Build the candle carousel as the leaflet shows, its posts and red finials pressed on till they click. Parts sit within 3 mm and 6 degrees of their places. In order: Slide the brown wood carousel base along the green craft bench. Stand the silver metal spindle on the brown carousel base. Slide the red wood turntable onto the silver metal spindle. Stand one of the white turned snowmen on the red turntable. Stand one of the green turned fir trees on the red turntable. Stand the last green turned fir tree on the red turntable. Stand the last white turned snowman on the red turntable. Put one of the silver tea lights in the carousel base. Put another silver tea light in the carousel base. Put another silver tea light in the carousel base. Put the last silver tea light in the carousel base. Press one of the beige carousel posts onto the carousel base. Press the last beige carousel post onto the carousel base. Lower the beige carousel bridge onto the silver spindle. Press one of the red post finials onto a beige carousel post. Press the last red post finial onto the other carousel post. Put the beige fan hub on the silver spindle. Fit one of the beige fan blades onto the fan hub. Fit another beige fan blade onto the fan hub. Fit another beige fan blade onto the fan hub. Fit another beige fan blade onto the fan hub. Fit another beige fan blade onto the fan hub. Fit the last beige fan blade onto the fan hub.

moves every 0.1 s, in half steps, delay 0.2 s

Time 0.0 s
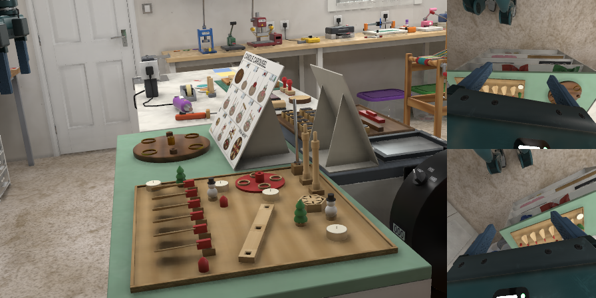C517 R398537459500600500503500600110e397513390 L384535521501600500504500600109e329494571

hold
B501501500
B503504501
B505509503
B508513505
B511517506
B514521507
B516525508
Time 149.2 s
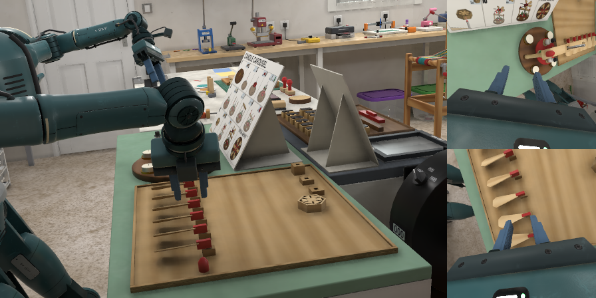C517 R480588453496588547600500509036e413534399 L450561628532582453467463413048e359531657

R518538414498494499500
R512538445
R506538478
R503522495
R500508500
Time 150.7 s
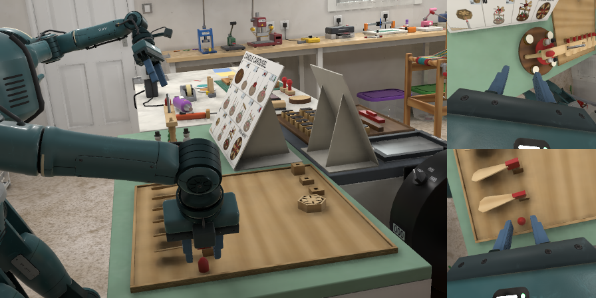C517 R484607435493588546599501513036e415539401 L450561628532582453467463413048e359532657

hold
hold
R500500500500500500472
hold
hold
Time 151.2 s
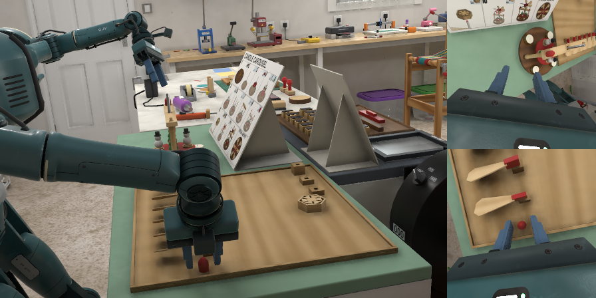C517 R484609436493588546599501513035e416540401 L450561628532582453467463413048e359532657

hold
hold
hold
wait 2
R501480503
R501460510
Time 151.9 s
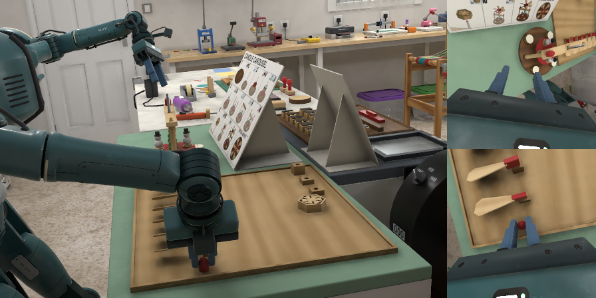C517 R484609436493588546599501513017e416540401 L450561628532582453467463413048e359532657

R496446537
R489444565
R484452585
R482462593e510482503
R482464598
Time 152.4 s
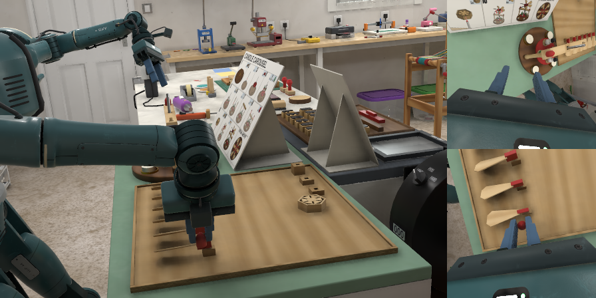C517 R482598446493589546599501513017e415536400 L450561628532582453467463413048e359532657

R482464598
R482466598
R482468598
R481466599
R482466598
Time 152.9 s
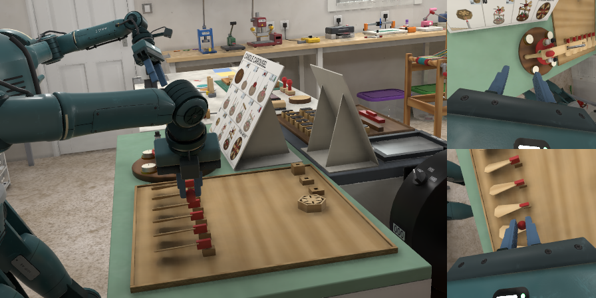C517 R477588472493589546599501513017e421533404 L450561628532582453467463413048e359532657

R484466599
R484466599e543480542
R482468598e543474547
R482468598
R482468598
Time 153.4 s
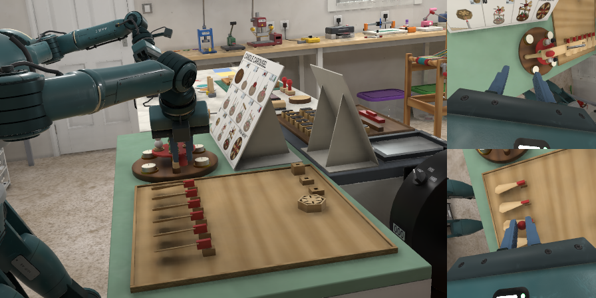C517 R473579499493589546599501513017e432528415 L450561628532582453467463413048e359532657

R482466598
R482466598
R482466598
R482466598
R482468598e527472579
